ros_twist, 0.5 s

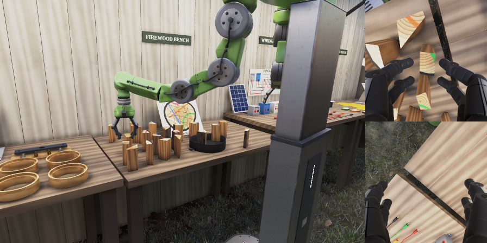R 276 -568 252, 0 0 -100, 81 58 0, 126, tips 18 -74 147, 18 74 147, -18 74 147, -18 -74 147. L 525 394 147, -1 -1 -100, 51 86 -1, 42, tips 19 29 147, 18 -29 146, -18 -29 146, -18 29 146. Base. Camera -432 888 484, 72 -65 -25, -66 -75 2

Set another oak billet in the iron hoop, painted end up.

right_twist: {linear: {x: 0.000, y: -0.001, z: 0.000}, angular: {x: 0.00, y: 0.00, z: 0.00}}
right_gripper: {position: 0.126}
right_thumb: {thumb_x: 0.000, thumb_y: 0.000, thumb_z: 0.000}
right_index: {index_x: 0.000, index_y: 0.000, index_z: 0.000}
right_middle: {middle_x: 0.000, middle_y: 0.000, middle_z: 0.000}
right_ring: {ring_x: 0.000, ring_y: 0.000, ring_z: 0.000}
left_twist: {linear: {x: 0.000, y: 0.005, z: -0.005}, angular: {x: 0.00, y: 0.00, z: 0.01}}
left_gripper: {position: 0.043}
left_thumb: {thumb_x: 0.000, thumb_y: 0.000, thumb_z: 0.000}
left_index: {index_x: 0.000, index_y: 0.000, index_z: 0.000}
left_middle: {middle_x: 0.000, middle_y: 0.000, middle_z: 0.000}
left_ring: {ring_x: 0.000, ring_y: 0.000, ring_z: 0.000}
cmd_vel: {linear: {x: 0.000, y: 0.000}, angular: {z: 0.000}}
